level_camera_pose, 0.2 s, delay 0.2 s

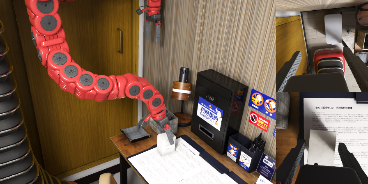R 134 729 973, 31 94 16, 45 0 -89, 62. L 81 425 1429, 0 100 0, 50 0 -87, 80. Camera 810, 0 46 89, 100 -1 0
R534682493531594516545500411062 L520606607500600500550500413080

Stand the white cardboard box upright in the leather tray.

R534682493531594516545500411056
